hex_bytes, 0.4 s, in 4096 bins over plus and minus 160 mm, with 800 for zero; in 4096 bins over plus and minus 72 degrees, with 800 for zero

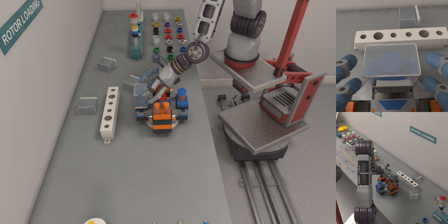R -88 630 808, -76 64 -4, -3 2 100, 88, tips 18 -53 146, 18 52 147, -18 52 146, -18 -52 147. Base. Camera 785, 0 68 73, 100 0 0

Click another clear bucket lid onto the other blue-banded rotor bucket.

9A395E6F47BB78FA6048B800800800800800800800800800800800800800800800
